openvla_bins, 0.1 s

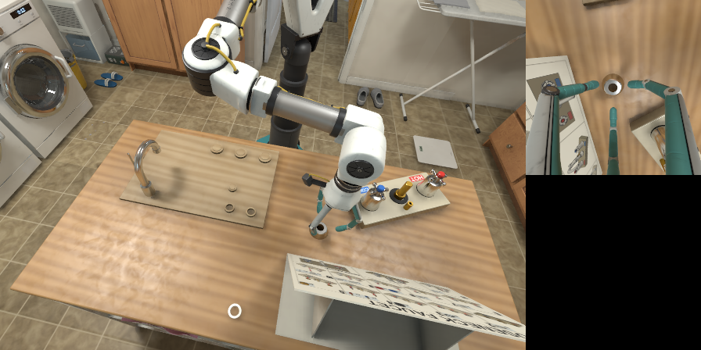R 169 134 716, -5 59 81, 76 -51 41, 64, tips 0 -39 199, 33 19 199, -34 19 200. Base. Camera 698, 5 -59 -81

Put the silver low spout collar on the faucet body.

126 133 135 128 128 128 94 128 128 128 128 128 128 128 128 128 128 128 128
